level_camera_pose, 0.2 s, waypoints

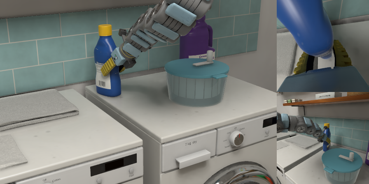R -105 437 1472, -48 68 56, 76 0 65, 54. Base. Camera 537, 0 34 94, 100 1 0
R474609618452568556576500565054 B500500500

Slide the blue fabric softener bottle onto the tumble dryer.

R471609622450567555575501567050
